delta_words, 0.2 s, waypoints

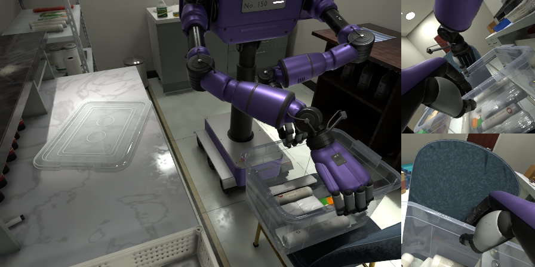R 518 782 628, 32 95 -3, 28 -12 -95, 5, tips 27 66 217, 37 103 220, 7 91 217, -22 94 213, -48 109 191. L 373 775 961, 17 87 -47, -28 50 82, 8, tips 27 -69 217, 36 -104 219, 7 -104 219, -22 -107 213, -48 -107 191. Camera 1565, -2 60 80, 100 3 0

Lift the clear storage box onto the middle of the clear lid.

R left 1 up 7 tipnear 1 close 5t503525491i499482494m500497499r500500500l500498499 L up 5 away 1 tipaway 0 close 8t503475491i499513496m500506498r500503499l500502500
